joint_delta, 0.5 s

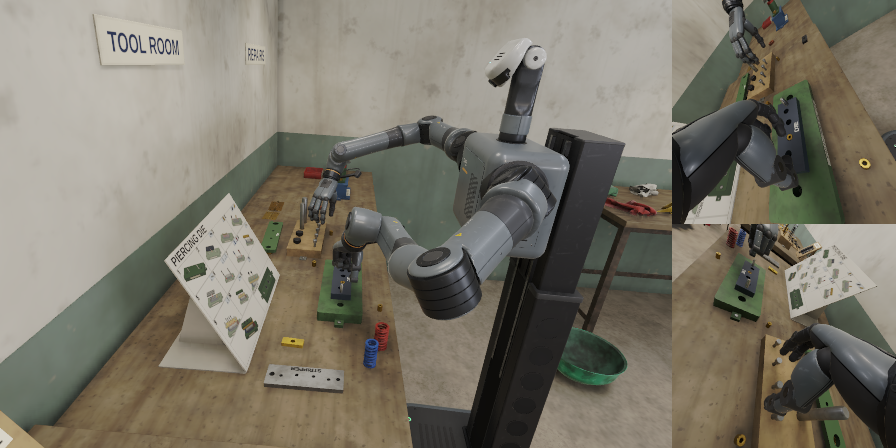R joints 44 90 -57 99 127 -53 -65, 520 -359 110, 0 0 -100, 36 93 0, 68, tips 17 5 123, 27 88 125, 6 89 125, -16 89 121. L joints 48 64 -73 136 50 -49 20, 408 26 90, 0 3 -100, -39 92 3, 17, tips 18 -23 107, 26 -69 108, 6 -44 73, -13 -41 64. Torso joints 684. Base. Camera 384 977 633, 7 -92 -38, -99 -10 6

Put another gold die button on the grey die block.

R499498499498500500499501t500500501i500501500m500500500r500500500 L512528435521616554240498t500497499i500503500m500500500r500500501 B500500500
